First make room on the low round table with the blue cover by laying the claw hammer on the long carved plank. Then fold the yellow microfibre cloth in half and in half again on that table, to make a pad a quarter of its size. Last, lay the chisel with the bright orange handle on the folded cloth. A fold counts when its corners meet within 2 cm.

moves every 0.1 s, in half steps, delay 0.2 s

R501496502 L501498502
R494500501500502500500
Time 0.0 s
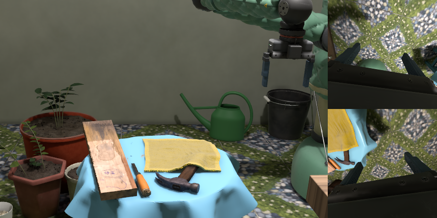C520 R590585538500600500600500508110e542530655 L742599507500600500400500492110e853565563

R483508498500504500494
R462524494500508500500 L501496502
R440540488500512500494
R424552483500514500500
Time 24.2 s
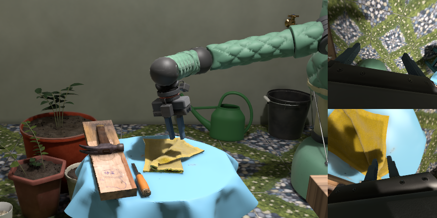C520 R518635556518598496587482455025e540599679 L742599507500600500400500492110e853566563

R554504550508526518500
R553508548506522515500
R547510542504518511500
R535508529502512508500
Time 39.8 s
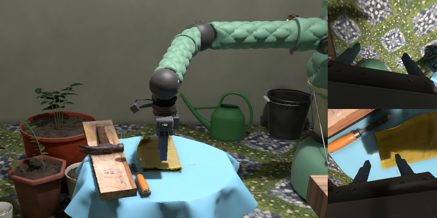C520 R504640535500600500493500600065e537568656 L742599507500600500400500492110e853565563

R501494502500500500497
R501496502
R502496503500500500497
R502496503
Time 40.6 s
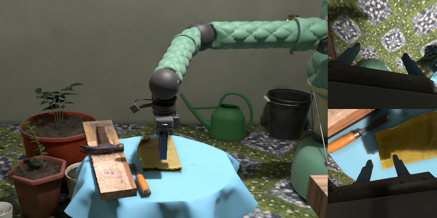C520 R504640535500600500493500600053e537568656 L742599507500600500400500492110e853565563

R502496503498500501497
hold
R501494502500500500497
hold
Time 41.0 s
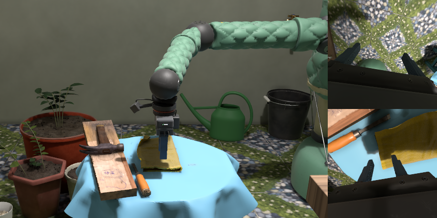C520 R504640535500600499493501600047e537568657 L742599507500600500400500492110e853565563

R503494505500500500497
R503496517
R502498536500500500497
R503498563e497546555
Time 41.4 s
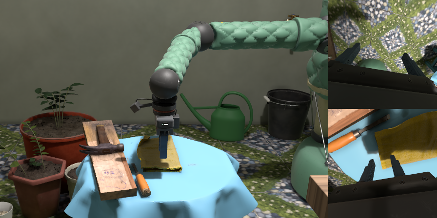C520 R504640536500600500493500600041e537569658 L742599507500600500400500492110e853565563

R506500587500500500497
R506498604
R507500609500500500497e511582593
R506500612e517572594
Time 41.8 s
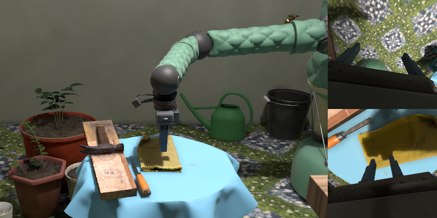C520 R504640552500600499493501600035e537585674 L742599507500600500400500492110e853565564

R508500611
R506500604
R504506588
R500516564
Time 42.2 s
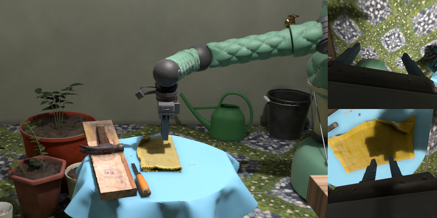C520 R505640571500600499493501600032e540597690 L742599507500600500400500492110e853566563

R497526536 L503498501
R492532523
R484532516e500498504
R470520508
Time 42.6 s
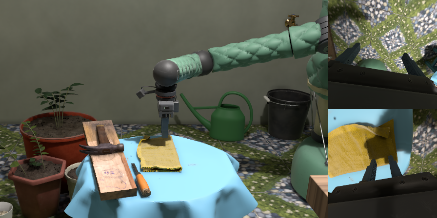C520 R505646584500600499493501600032e545606703 L742599507500600500400500492110e853566563

R459506500 L501496502
R453498499
R451496498
R451494498
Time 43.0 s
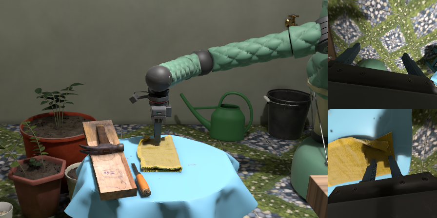C520 R497649585501600500493500600032e544605701 L742599507500600500400500492110e853566563

R457486497
R471468498
R486452496500500500503
R498446488e490474478
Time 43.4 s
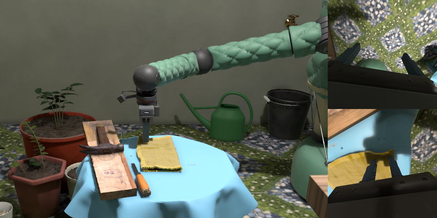C520 R488647584501600500493500600032e542602697 L742599507500600500400500492110e853566563

R507452471
R518470443
R528490420
R532498403
